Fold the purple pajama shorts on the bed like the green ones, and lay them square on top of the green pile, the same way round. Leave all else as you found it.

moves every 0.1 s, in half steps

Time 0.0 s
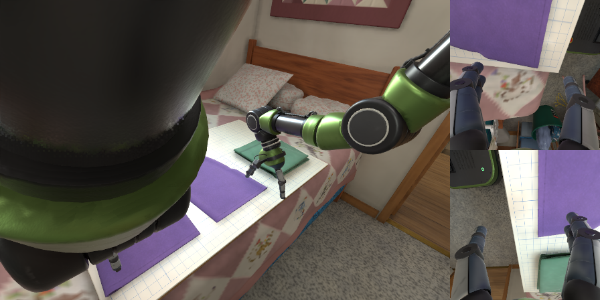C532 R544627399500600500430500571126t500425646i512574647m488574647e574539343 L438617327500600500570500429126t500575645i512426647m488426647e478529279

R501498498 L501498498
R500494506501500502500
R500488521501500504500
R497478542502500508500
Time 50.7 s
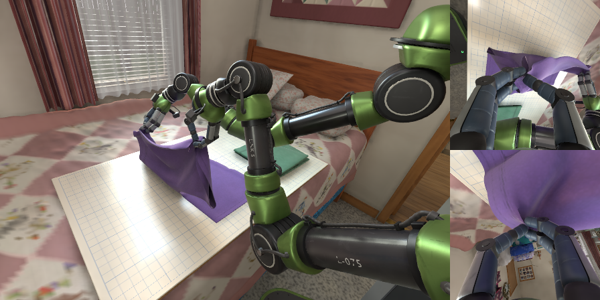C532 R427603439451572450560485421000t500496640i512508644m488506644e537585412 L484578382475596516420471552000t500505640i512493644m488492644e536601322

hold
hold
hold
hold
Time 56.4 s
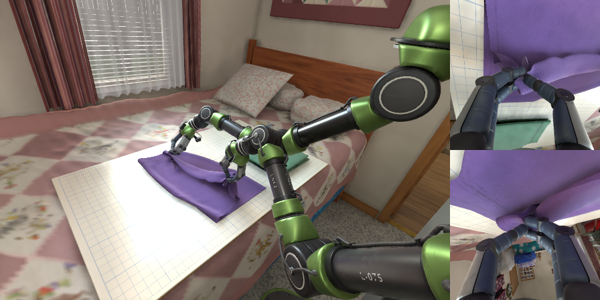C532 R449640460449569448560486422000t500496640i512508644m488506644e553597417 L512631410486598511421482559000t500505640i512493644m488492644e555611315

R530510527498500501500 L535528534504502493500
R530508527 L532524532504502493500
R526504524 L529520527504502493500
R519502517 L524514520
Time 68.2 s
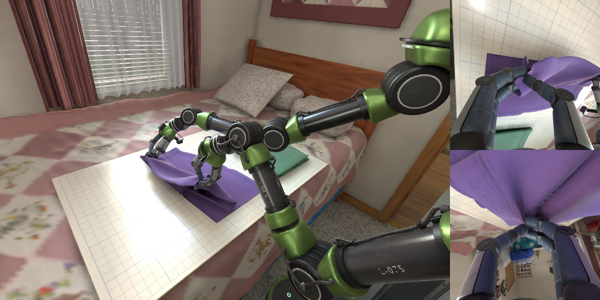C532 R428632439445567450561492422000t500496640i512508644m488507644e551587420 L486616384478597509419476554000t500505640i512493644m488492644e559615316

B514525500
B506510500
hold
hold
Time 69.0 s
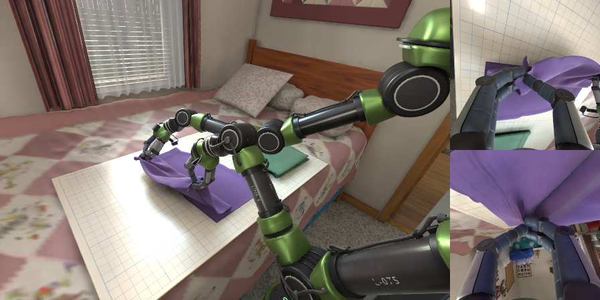C532 R425632436445567450561491422000t500496640i512508644m488507644e545587415 L483616381477597509419476554000t500505640i512493644m488492644e554615311

hold
hold
hold
hold
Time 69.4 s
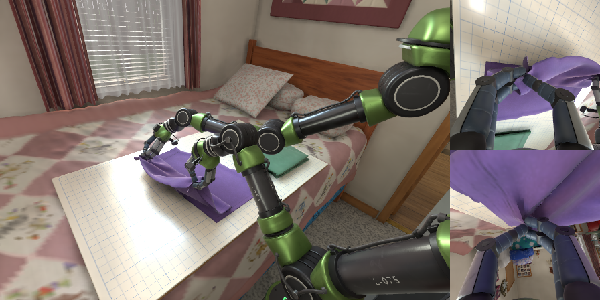C532 R425632436445567450561491422000t500496640i512508644m488507644e545587415 L484615382477597509419476554000t500505640i512493644m488492644e554615311

hold
R504484499 L501482498
R504470499499500498500 L501464496502498501500
R504454501499500496500 L499440496504496501500
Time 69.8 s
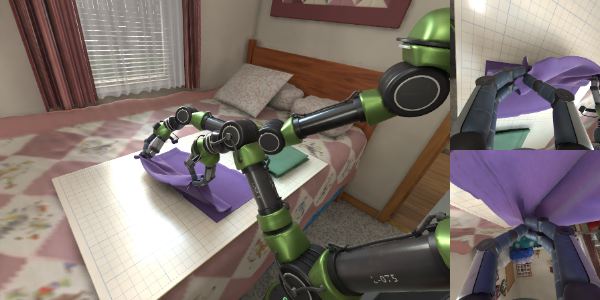C532 R425630437445567450561491421000t500496640i512508644m488507644e546587415 L484613381477597509419476554000t500505640i512493644m488492644e553615312

R504442501499500496500 L498428494506494500500
R506436500500500494500 L498420494506494500500
R506434500 L498418492506494500500
R504432501498500494500 L498416492506494500500
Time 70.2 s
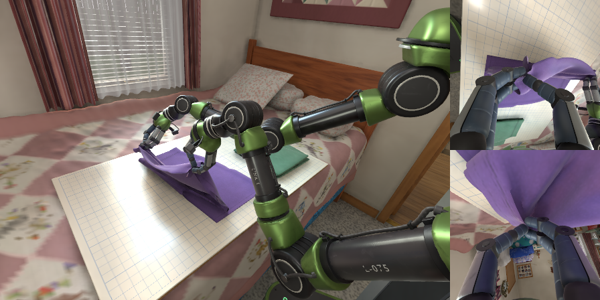C532 R426618437447569450561489421000t500496640i512508644m488507644e545586415 L483598381476596512417473550000t500505640i512493644m488492644e549611317

R504432501498500494500 L498416492506494500500
R505432503 L498416494506494500500
R506436500501500496500 L496420495506496500500
R504442501501500496500 L498428494506496500500
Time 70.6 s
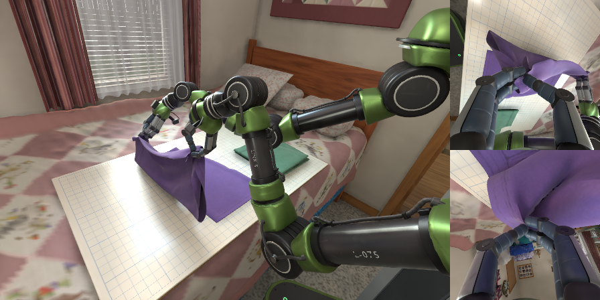C532 R426608438449570449560487421000t500496640i512508644m488507644e543583417 L482585380476596515416472546000t500505640i512493644m488492644e543606323

R504454499 L498442494504496501500
R504472499 L501464496
R504486499499500498500
hold
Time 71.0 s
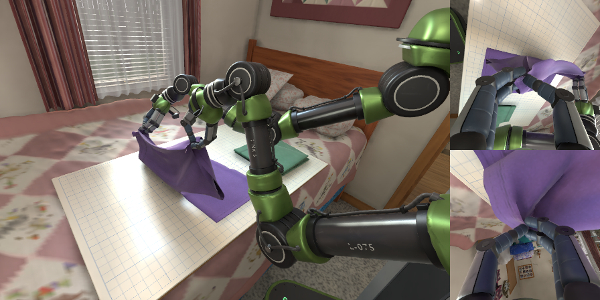C532 R427603438450571449560486421000t500496640i512508644m488507644e542581417 L482578380475595516415470544000t500505640i512493644m488492644e540602327

R501496498
hold
hold
hold
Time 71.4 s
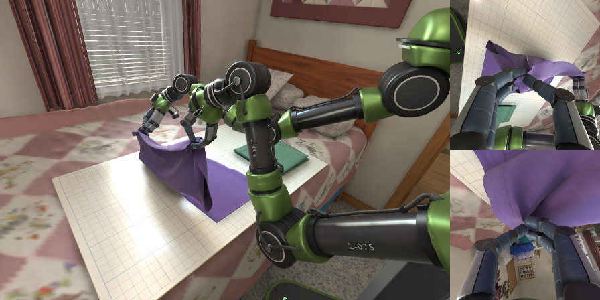C532 R427603438451571449560485421000t500496640i512508644m488507644e542581417 L482578380475596516415470544000t500505640i512493644m488492644e540602327

hold
hold
hold
hold
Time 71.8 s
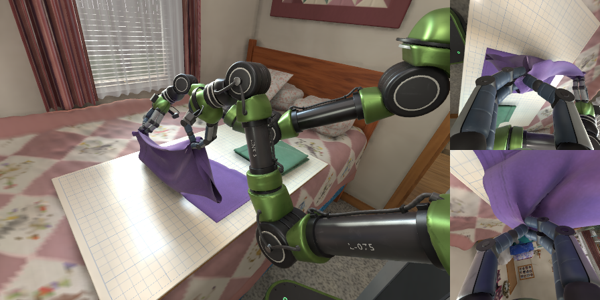C532 R427603438451571449560485421000t500496640i512508644m488507644e542581417 L482578380475596516415470544000t500505640i512493644m488492644e540602327

hold
hold
hold
hold
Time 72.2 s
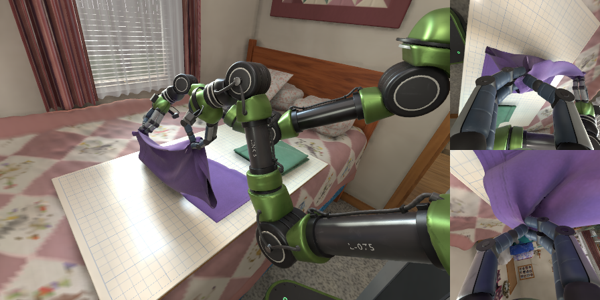C532 R427603438451571449560485421000t500496640i512508644m488507644e542581417 L482578380475596516415470544000t500505640i512493644m488492644e540602327

hold
hold
hold
hold
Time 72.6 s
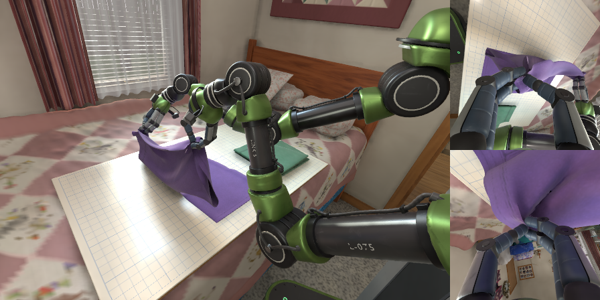C532 R427603438451571449560485421000t500496640i512508644m488507644e542581417 L482578380475596516415470544000t500505640i512493644m488492644e540602327

hold
hold
hold
hold
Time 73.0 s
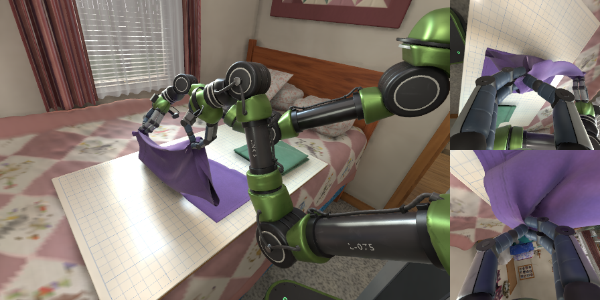C532 R427603438451571449560485421000t500496640i512508644m488507644e542581417 L482578380475596516415470544000t500505640i512493644m488492644e540602327

hold
hold
hold
hold
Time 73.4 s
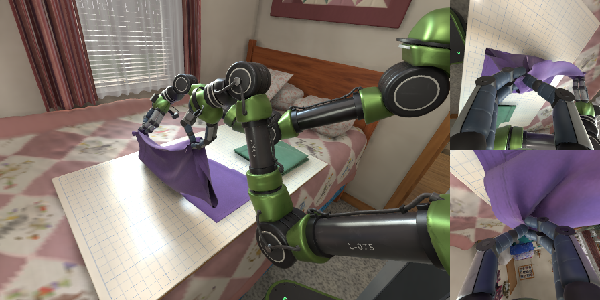C532 R427603438451571449560485421000t500496640i512508644m488507644e542581417 L482578380475596516415470544000t500505640i512493644m488492644e540602327

hold
R504504499 L504506499
R504512499 L504518499498500501500
R507522502 L507530502496502501500
